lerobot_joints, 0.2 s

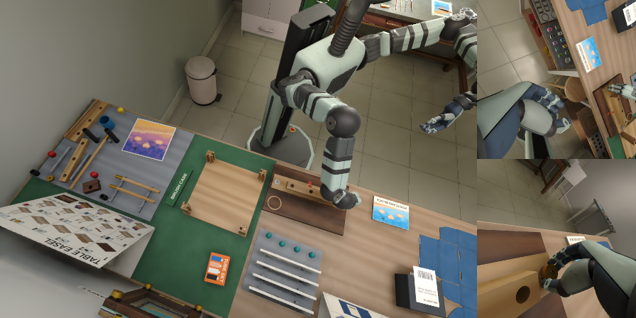R joints 127 12 -21 92 -52 -24 -64, 512 -233 44, 0 0 -100, 35 94 0, 20, tips 11 21 105, 20 54 106, 5 54 105, -8 34 51. L joints 130 50 64 95 55 -52 33, 474 140 245, -32 -91 -28, -39 -14 91, 20, tips 12 -23 105, 18 -55 105, 3 -55 105, -10 -56 102. Torso joints 647. Base. Camera 439 -750 962, -33 26 -91, 57 82 3
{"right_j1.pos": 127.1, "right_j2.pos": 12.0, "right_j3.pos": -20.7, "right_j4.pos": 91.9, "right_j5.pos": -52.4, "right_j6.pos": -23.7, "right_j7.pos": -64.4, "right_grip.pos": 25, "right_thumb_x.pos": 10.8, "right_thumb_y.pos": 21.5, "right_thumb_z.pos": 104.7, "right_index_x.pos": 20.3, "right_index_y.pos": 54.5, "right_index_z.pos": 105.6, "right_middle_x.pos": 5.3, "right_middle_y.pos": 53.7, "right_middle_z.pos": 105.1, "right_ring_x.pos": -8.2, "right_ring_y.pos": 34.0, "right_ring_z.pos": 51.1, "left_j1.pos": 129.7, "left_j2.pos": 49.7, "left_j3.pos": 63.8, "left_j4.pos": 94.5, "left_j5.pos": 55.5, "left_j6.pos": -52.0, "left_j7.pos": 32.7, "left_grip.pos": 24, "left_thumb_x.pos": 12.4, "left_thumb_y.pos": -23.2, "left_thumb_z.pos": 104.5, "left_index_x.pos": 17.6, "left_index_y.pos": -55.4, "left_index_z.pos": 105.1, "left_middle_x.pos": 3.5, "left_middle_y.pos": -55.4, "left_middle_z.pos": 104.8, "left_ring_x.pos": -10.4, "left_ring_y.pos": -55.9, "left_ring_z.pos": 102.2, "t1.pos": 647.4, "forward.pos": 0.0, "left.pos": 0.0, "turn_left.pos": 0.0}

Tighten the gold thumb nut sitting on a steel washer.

{"right_j1.pos": 126.7, "right_j2.pos": 12.2, "right_j3.pos": -20.6, "right_j4.pos": 91.0, "right_j5.pos": -53.0, "right_j6.pos": -24.9, "right_j7.pos": -65.0, "right_grip.pos": 26, "right_thumb_x.pos": 11.3, "right_thumb_y.pos": 20.8, "right_thumb_z.pos": 104.3, "right_index_x.pos": 19.6, "right_index_y.pos": 54.1, "right_index_z.pos": 105.9, "right_middle_x.pos": 5.2, "right_middle_y.pos": 53.7, "right_middle_z.pos": 105.2, "right_ring_x.pos": -8.2, "right_ring_y.pos": 34.1, "right_ring_z.pos": 52.0, "left_j1.pos": 129.6, "left_j2.pos": 49.5, "left_j3.pos": 63.8, "left_j4.pos": 94.4, "left_j5.pos": 55.4, "left_j6.pos": -52.0, "left_j7.pos": 32.7, "left_grip.pos": 24, "left_thumb_x.pos": 12.3, "left_thumb_y.pos": -23.2, "left_thumb_z.pos": 104.5, "left_index_x.pos": 17.6, "left_index_y.pos": -55.6, "left_index_z.pos": 105.1, "left_middle_x.pos": 3.5, "left_middle_y.pos": -54.7, "left_middle_z.pos": 104.9, "left_ring_x.pos": -10.5, "left_ring_y.pos": -55.7, "left_ring_z.pos": 102.2, "t1.pos": 647.4, "forward.pos": -0.1, "left.pos": -0.1, "turn_left.pos": 0.0}
